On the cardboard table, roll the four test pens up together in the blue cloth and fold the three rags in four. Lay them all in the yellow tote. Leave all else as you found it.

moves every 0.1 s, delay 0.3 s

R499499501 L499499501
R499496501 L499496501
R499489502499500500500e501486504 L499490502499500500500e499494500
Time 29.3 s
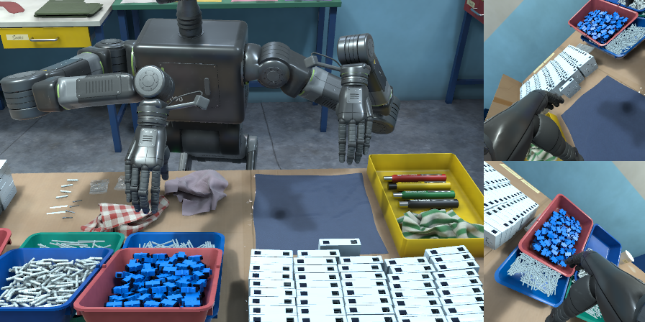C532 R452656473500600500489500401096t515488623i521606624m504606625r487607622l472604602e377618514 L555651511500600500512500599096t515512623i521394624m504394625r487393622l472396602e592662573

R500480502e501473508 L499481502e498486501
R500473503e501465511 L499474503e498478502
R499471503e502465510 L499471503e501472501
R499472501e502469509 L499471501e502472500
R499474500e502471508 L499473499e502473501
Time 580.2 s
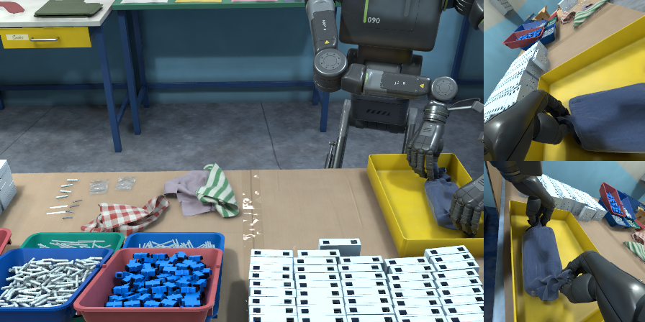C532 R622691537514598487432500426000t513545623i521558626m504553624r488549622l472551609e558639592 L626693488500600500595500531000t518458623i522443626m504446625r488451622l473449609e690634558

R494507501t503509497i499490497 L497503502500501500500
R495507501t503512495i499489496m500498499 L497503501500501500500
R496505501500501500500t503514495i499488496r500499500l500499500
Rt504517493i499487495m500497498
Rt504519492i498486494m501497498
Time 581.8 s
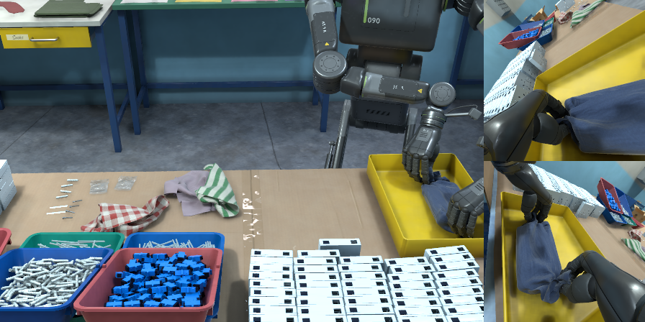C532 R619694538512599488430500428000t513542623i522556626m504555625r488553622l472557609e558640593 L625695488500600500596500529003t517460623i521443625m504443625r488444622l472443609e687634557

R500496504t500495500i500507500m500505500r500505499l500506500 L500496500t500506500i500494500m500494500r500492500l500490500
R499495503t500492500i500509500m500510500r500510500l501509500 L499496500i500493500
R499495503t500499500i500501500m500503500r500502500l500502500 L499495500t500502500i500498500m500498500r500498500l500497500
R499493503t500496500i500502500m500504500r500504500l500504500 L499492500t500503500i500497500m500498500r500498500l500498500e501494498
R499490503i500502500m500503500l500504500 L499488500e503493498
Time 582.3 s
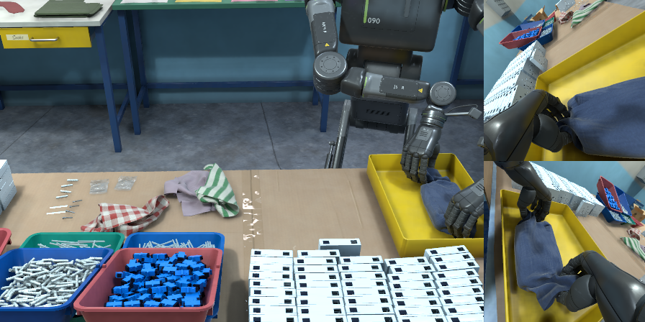C532 R620693539512599489430501429029t515525624i521570625m504568625r487569622l472570610e558640593 L625694487500600500596500529031t515476624i521430625m504430625r488429622l472428609e687634557

R498487502500499500500 L499485501l500498500e504493498
R497487502 L499485502
R498486502 L498484501
R498487503 L498485501
R498486503 L498484501500499500500
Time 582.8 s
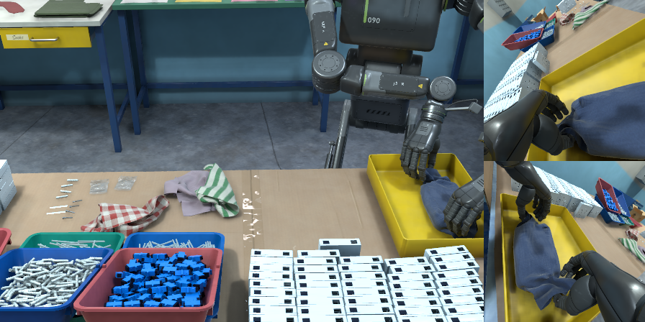C532 R619689540512599489430501428036t515522624i521572625m504572626r487573622l473575610e557639592 L625689487500600500596500529036t515478624i521427625m504428625r488428622l473425609e688631556

R497486502500499500500 L499484501
R497486502 L498484501
R498488502 L498485501
R499492502 L498490501
R499496501
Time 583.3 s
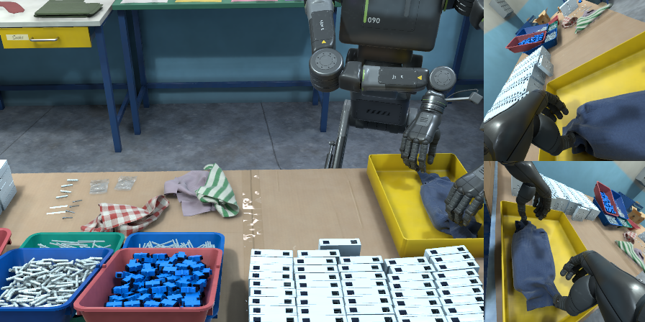C532 R618682541512599489431501428036t515522624i521572625m504572626r487573622l473575610e555637591 L624682487500600500595500530036t515478624i521427625m504428625r488428622l473425609e690628555

L500499501
hold
hold
hold
R487487506499498502500e487493496 L494483510500496501500
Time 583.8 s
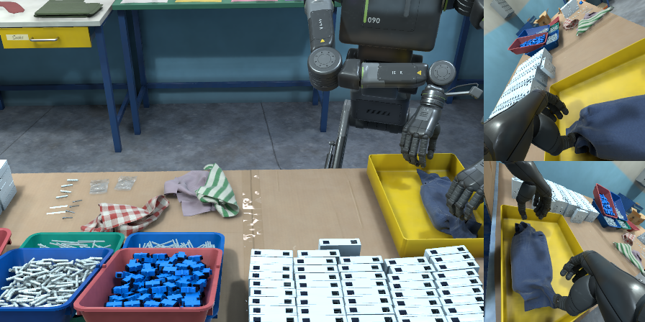C532 R618680541512599489431501428036t515522624i521572625m504572626r487573622l473575610e555636591 L624680487500600500595500530036t515478624i521427625m504428625r488428622l473425609e690628555

R474475511498496503500e473489495 L490467518501491503500
R467468513497496504500e465483494 L487459522501489504500
R466470514497496504500e465477494 L486461522501490504500
R465477513498496503500e464478497 L484469520501491504500
R461483513499497502500e461487504 L483476518501492503500
R458491514500497502500e460494510 L481486517501494503500
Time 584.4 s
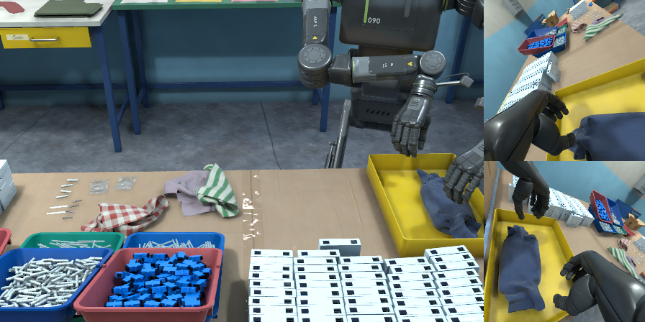C532 R608671545509599487434495425036t515522624i521572625m504572626r487573622l473575610e542630589 L620668493496600501591503541036t515478624i521427625m504428625r488428622l473425609e697624557

R456495515e458495514 L479491516501496502500
R456498515501498501500e458495517 L478495516501496502500
R456498515e457495521 L478495516500496502500
R457498514500498501500e458494524 L479495516500496502500
R456498514500498501500e458492527 L478495516500496502500
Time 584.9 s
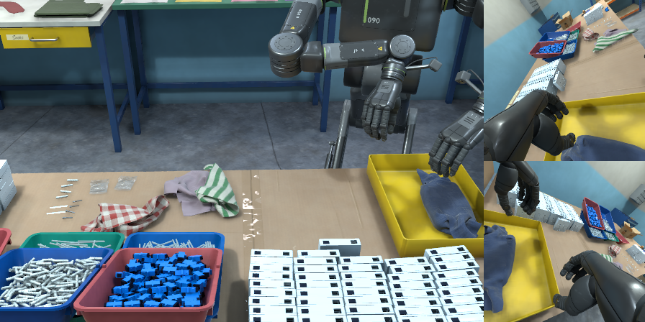C532 R585665553506599486439492421036t515522624i521572625m504572626r487573622l473575610e520625595 L609659503490600502585507552036t515478624i521427625m504428625r488428622l473425609e698624557

R456499515e459491530 L478496515500496502500
R456498515500498500500e460490534 L478496515500496502500
R456498515500498501500e461488537 L478495515500496502500
R456498515500498501500e463487541 L478495515500495502500
R456498515e466488544 L479495515500495502500
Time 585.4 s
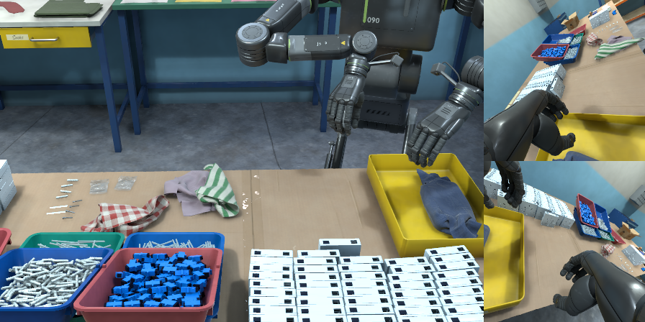C532 R565665559505599486441492420036t515521624i521572625m504572626r487573622l473575610e499621610 L600657509487599501581510557036t515478624i521427625m504428625r488428622l473425609e694626556

R456498515501498500500e469490549 L479495516500496502500
R456499515501498501500e473489551 L479496515500496502500
R457497514500498501500e476484552 L479494515500496502500
R457498514500498501500 L479496515500496502500
R457498515 L479496515500496502500
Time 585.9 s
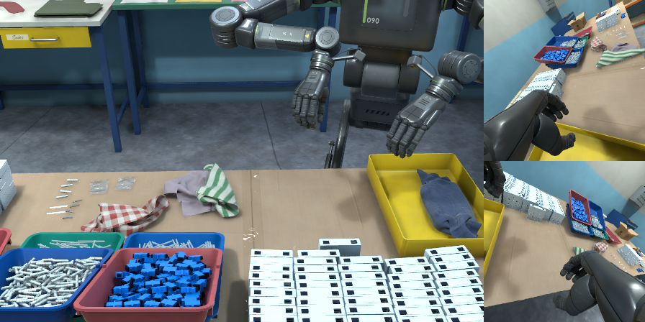C532 R543664567505599487444492417036t515522624i521572625m504572626r487573622l473575610e482615633 L588655517483599500576513563036t515478624i521427625m504428625r488428622l473425609e687629554

R457498515500498501500 L479495515500496502500
R457498514 L480495515500496502500
R457498514500498501500 L480495515500496502500e481502497
R457498514 L480495515501495502500
R457497514500498501500 L480495514500495502500
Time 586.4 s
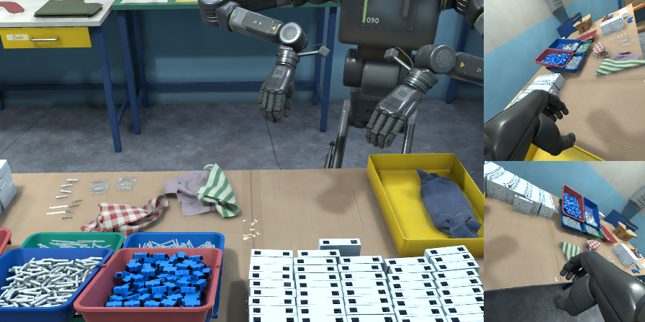C532 R518664575504599487448491415036t515522624i521572625m504572626r487573622l473575610e476606660 L576653525480598499570515569036t515478624i521427625m504428625r488428622l473425609e678632553

R457498514 L480496515500496502500
R458498514500498500500 L480496515500496502500
R461498513 L482495514500496502500
R474497509500499501500 L488497509
hold
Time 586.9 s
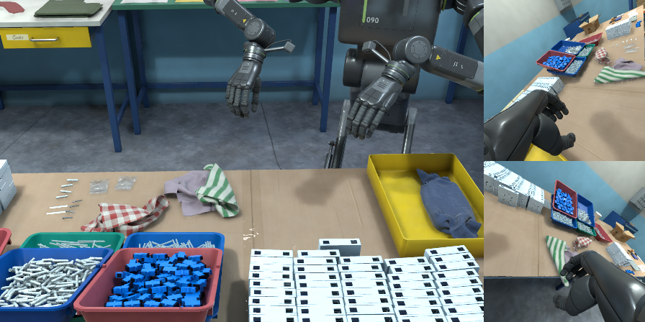C532 R497663582503599488450491414036t515522624i521572625m504572626r487573622l473575610e477597681 L566651532477597498565517574036t515478624i521427625m504428625r488428622l473425609e667634553

hold
R502499499 L502499499
hold
hold
L501499500
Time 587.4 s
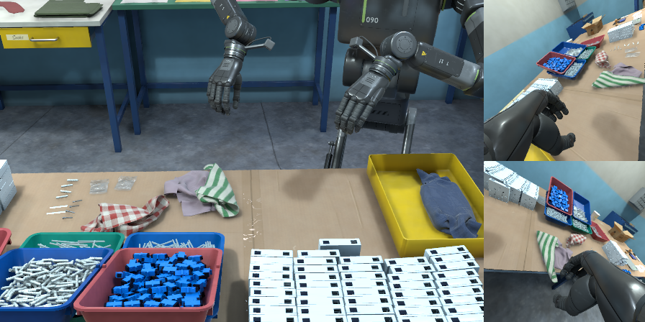C532 R489663585503599488452491413036t515522624i521572625m504572626r487573622l473575610e479595686 L562651535476597497562518576036t515478624i521427625m504428625r488428622l473425609e664635553

R503500499 L502500499
hold
hold
R501499500
hold
hold
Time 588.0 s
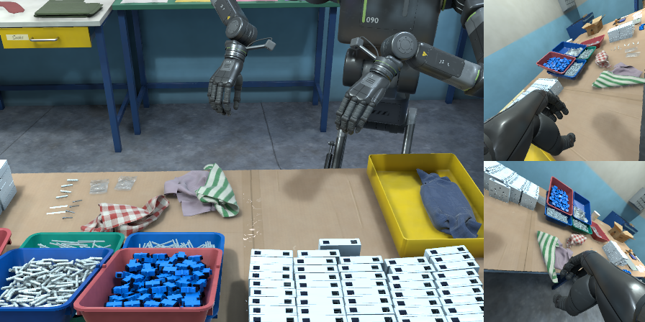C532 R489663585503599488452491413036t515522624i521572625m504572626r487573622l473575610e479595685 L562651535476597497562518576036t515478624i521427625m504428625r488428622l473425609e664635553

B500499501
B499494506
B499487513
B498479521
B498472528
B498464535
B498458541
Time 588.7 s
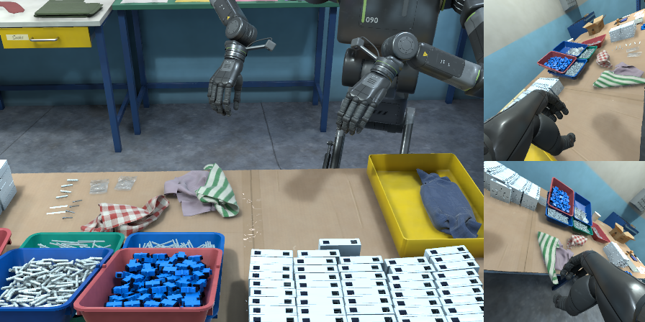C532 R487663583503599488454491411036t515522624i521572625m504572626r487573622l473575610e473595683 L562651535476597496560518578036t515478624i521427625m504428625r488428622l473425609e663635557

B497453546
B497448552
B497444556
B497440560
B498437562
